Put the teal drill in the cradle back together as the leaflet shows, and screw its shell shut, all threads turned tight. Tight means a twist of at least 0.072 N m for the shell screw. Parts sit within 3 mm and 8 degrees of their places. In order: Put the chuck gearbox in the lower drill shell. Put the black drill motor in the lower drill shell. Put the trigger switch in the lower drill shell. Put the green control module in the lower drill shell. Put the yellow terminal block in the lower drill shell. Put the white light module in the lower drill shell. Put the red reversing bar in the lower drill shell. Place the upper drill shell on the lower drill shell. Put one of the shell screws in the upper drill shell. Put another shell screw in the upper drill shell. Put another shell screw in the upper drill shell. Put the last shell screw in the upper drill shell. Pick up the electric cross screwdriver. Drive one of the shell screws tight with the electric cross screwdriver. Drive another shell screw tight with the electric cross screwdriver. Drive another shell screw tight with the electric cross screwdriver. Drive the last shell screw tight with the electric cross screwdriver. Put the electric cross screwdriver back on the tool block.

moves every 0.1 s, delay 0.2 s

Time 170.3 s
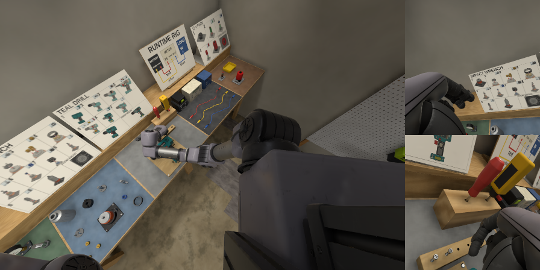C562 R430700351501600500506500600008t515530608i522563610m505544574r489540566l473537559e506648297 L386556258500600500599500488096t515512623i526395624m505394625r484394622l460398603e448569216 E417562

R498513505
R500509501
R500503500
hold
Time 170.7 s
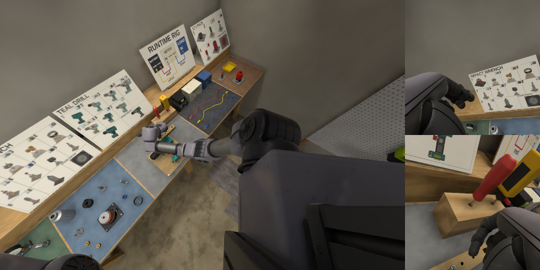C562 R428705358500600500506500600008t515530608i522563610m505544574r489540566l473537559e502645302 L386556258500600500599500488096t515512623i526395624m505394625r484394622l460398603e448569216 E417562

hold
R499510503
R497519506
R497520506
R497517505
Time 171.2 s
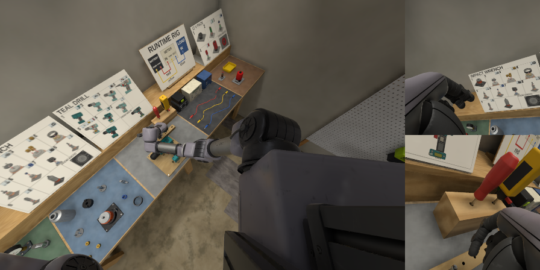C562 R428709358500600500506500600008t515530608i522563610m505544574r489540566l473537559e500644302 L386556258500600500599500488096t515512623i526395624m505394625r484394622l460398603e448569216 E417562

R499513503500499500500
R500509501
R501505500500500500500
hold
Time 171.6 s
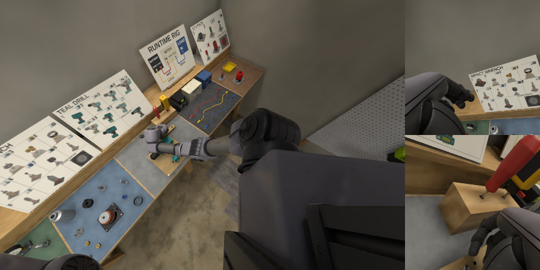C562 R427715360500600500505500600008t515530608i522563610m505544574r489540566l473537559e497642303 L386556258500600500599500488096t515512623i526395624m505394625r484394622l460398603e448569216 E417562

R499500500
hold
hold
Rt500501500i500498500
Rt500505500i499495500
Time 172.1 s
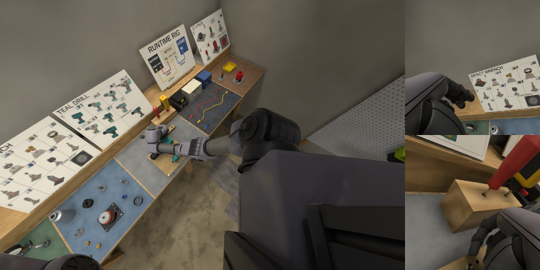C562 R427716360500600500505500600008t515530608i522563610m505544574r489540566l473537559e496642303 L386556258500600500599500488096t515512623i526395624m505394625r484394622l460398603e448569216 E417562

hold
Ri499495500
Rt500502500i499495500
Rt500502500i499495500
Rt500503500i499495500
